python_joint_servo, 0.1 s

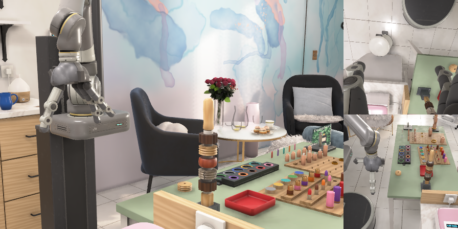R joints 44 8 5 109 -21 74 -149, 415 -291 279, 0 0 -100, 0 100 0, 152, tips 0 -93 176, 30 123 158, 0 90 178, -30 123 158. Torso joints 698. Base. Camera 1448 -946 501, -68 71 -17, 72 69 0
arm.servo_j([0.767, 0.141, 0.091, 1.911, -0.370, 1.283, -2.599])
arm.gripper.move(0.152)
arm.move_thumb(0.000, -0.093, 0.176)
arm.move_index(0.030, 0.123, 0.158)
arm.move_middle(0.000, 0.090, 0.178)
arm.move_ring(-0.030, 0.123, 0.158)
torso.move(0.698)
base.move(0.000, 0.000, 0.000)

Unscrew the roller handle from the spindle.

arm.servo_j([0.764, 0.140, 0.093, 1.912, -0.373, 1.283, -2.594])
arm.move_thumb(0.000, -0.092, 0.176)
arm.move_index(0.030, 0.125, 0.157)
arm.move_ring(-0.030, 0.125, 0.157)
base.move(0.024, 0.001, 0.074)
